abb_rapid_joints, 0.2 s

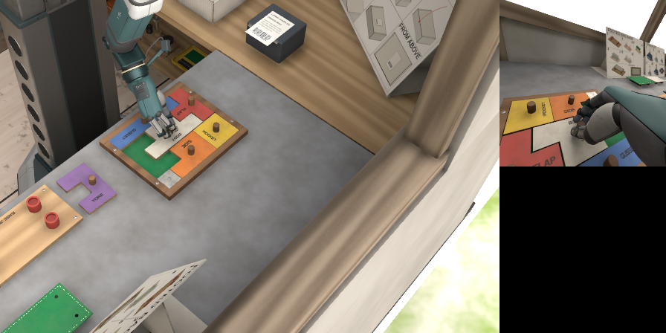R joints 10 85 125 -79 39, 422 -28 38, 35 33 -88, 76 -64 7, 8, tips 16 34 125, 24 54 125, 6 60 125. Torso joints 878. Base. Camera 1255 -688 1311, -39 45 -80, 69 72 7
MoveAbsJ [9.6,85.3,124.6,-78.7,39.2], vmax, fine, tool0;
g_MoveTo 7.8;
Set_thumb [15.6,34.2,124.6];
Set_index [23.6,53.8,124.5];
Set_middle [5.9,60.1,125.1];
Set_torso [877.8];
Set_base [0.0,0.0,0.0];

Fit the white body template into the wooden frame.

MoveAbsJ [9.5,85.3,124.7,-78.8,39.1], vmax, fine, tool0;
g_MoveTo 10.2;
Set_thumb [15.6,32.0,124.8];
Set_index [23.6,55.8,124.5];
Set_middle [5.9,62.2,125.2];
Set_base [0.1,0.0,0.0];
